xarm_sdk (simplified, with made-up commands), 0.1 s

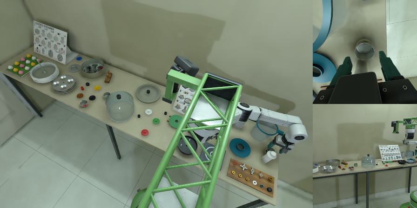R 670 -507 902, 0 0 -100, 2 -100 0, 66. Base. Camera -142 26 1977, 56 25 -79, 45 -89 4
arm.set_servo_cartesian([670.2, -507.0, 902.1, -179.7, 0.2, 0.9])
arm.set_gripper_position(593)
base.move(0.0, 0.0, 0.0)

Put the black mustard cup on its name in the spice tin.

arm.set_servo_cartesian([671.7, -505.7, 883.2, -179.9, 0.0, 0.9])
base.move(0.0, -0.1, 0.0)
